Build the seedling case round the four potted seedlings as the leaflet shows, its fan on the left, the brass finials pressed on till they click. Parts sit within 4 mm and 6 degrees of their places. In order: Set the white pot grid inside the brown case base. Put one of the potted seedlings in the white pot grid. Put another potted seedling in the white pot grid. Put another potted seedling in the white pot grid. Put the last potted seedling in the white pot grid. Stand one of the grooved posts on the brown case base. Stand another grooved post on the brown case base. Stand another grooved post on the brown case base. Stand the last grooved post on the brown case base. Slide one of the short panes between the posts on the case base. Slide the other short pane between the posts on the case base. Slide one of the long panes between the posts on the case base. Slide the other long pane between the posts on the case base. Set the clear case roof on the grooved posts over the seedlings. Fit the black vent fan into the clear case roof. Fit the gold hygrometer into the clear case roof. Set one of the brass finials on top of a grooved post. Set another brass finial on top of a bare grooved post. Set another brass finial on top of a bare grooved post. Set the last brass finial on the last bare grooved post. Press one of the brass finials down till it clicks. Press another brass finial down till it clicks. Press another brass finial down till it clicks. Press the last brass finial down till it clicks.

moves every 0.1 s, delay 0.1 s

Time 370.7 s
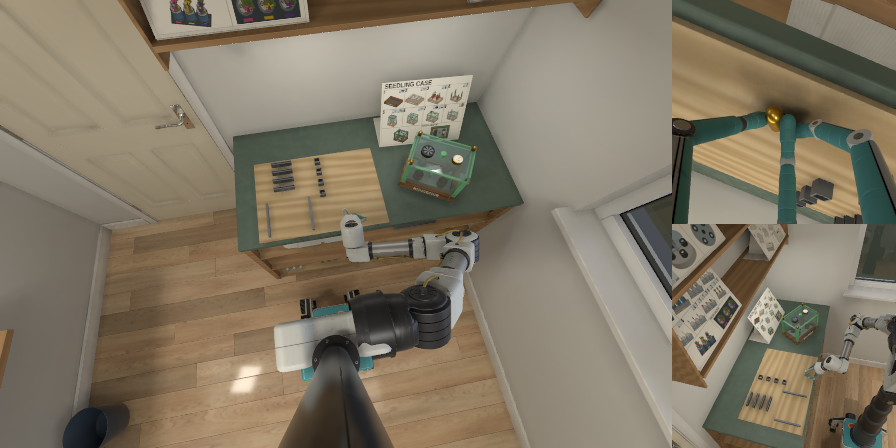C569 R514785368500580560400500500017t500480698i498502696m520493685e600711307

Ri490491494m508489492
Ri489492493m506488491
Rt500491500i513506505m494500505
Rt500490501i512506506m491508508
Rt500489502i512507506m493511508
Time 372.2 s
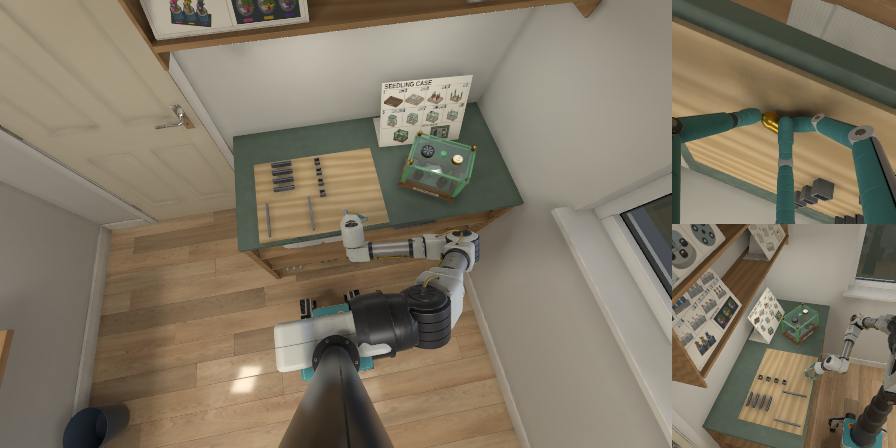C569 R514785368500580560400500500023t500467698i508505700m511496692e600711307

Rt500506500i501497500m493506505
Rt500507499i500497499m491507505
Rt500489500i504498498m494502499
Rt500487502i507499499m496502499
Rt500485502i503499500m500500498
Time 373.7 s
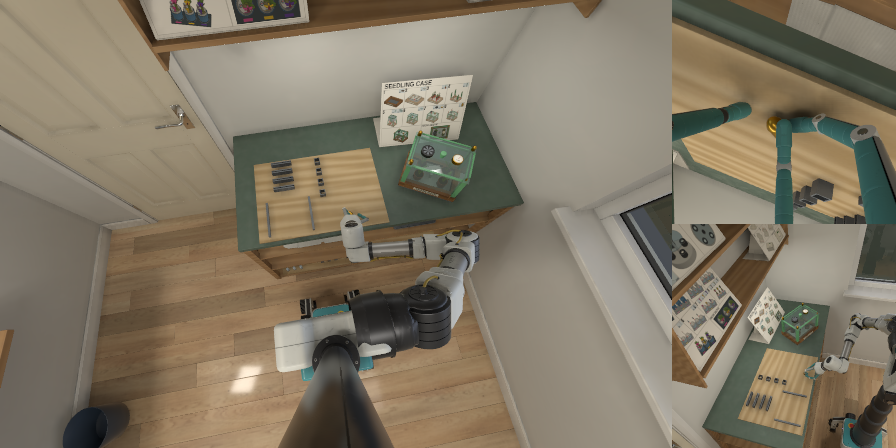C569 R514785368500580560400500500031t500456699i509505699m509495688e600711307

Ri508504502
Ri508503503
R499499499i505502503
R499494499i503500503
R499488498i502499502
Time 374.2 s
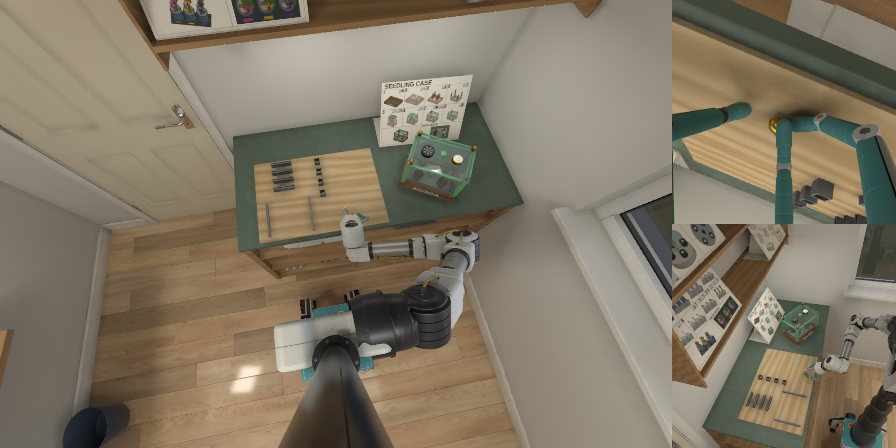C569 R514785368500580560400500500031t500456699i510506699m509495688e600711307

R499482497i502499502e506491503
R499479495t500499500i499499500
R499479492t500497501i498500499
R499482490t500496501
R499487492
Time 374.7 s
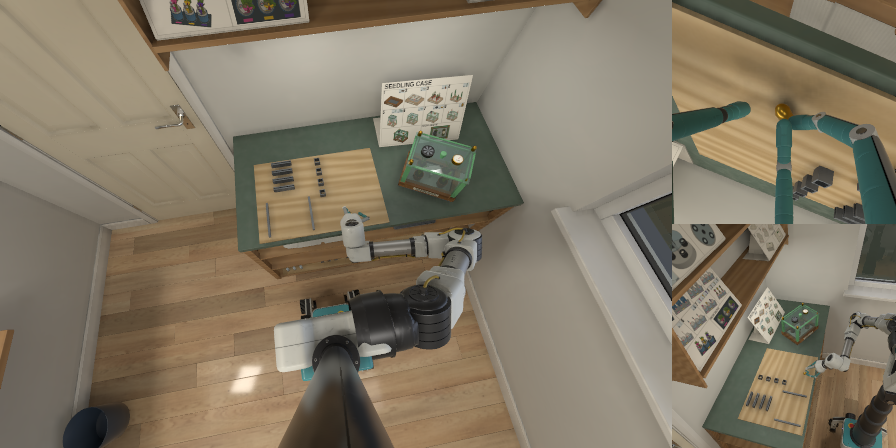C569 R514779366500580560400500500033t500453699i510505700m509495688e602709308

hold
Rt500499500
hold
hold
Rt500512500i498499500m490506506
hold
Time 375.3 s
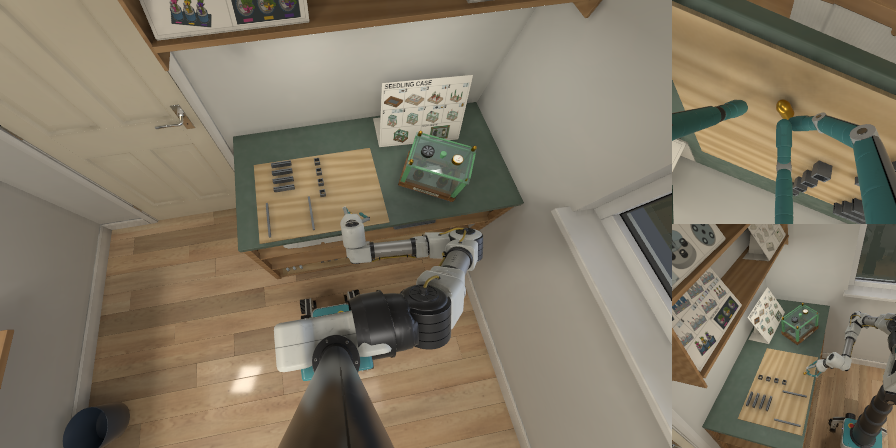C569 R514777365500580560400500500034t500451700i510505700m509495688e602708308

Rt500511500m491505505
Ri498499499m495503504
Rt500501500m496503503
Rm496502503
Rm496502503
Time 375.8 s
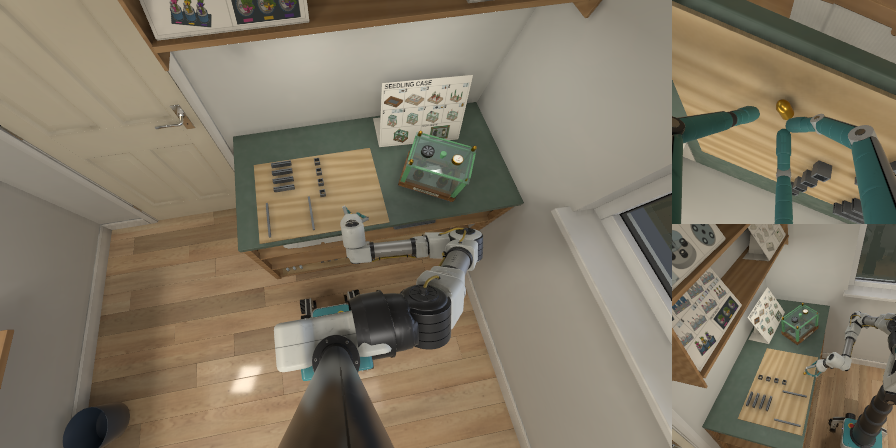C569 R514777365500580560400500500020t500464700i508504700m496502696e602708308

hold
hold
R502498497499495500500
R505497496499489499500
R509496495498482499500
R511496494498476499500
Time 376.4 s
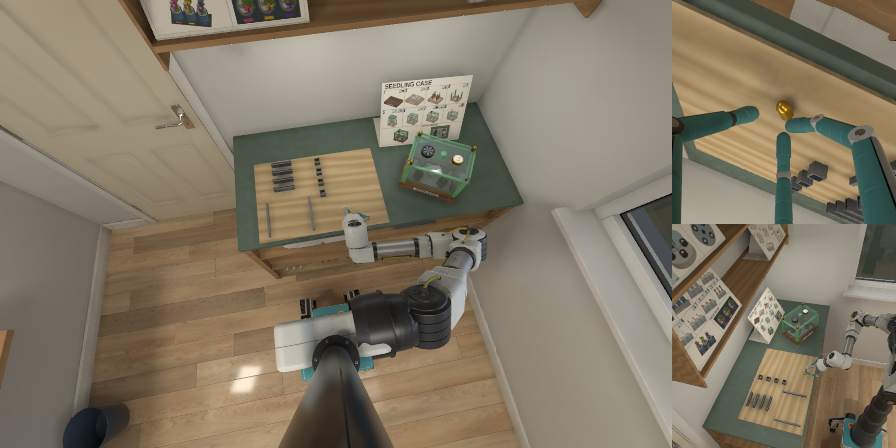C569 R515776364496580559400500493023t500464700i507504699m492504699e604707307

R512496494498472500500
R511496495498471500500
R510497495499472501500
R508497496500475501500
R506498497500480501500
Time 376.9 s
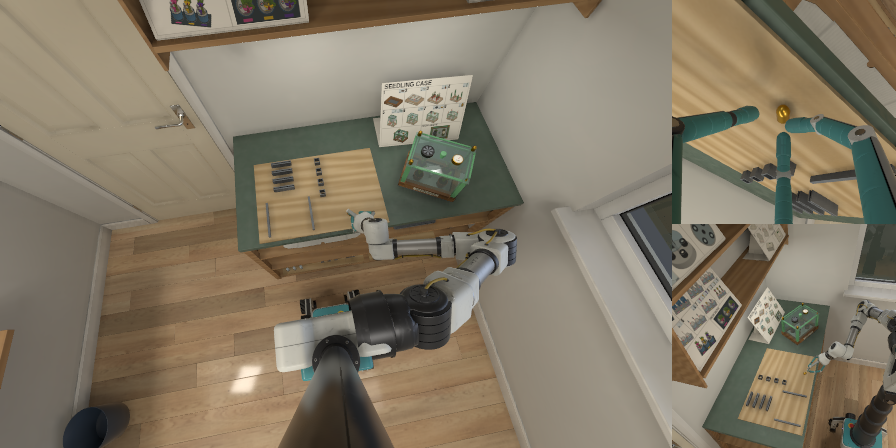C569 R517776362476582552410500457023t500464700i507504699m492504699e618694302

R504499498501483501500
R501501500501483501500
R499504502502481501500
R497507505502483501500
R496509505502486501500
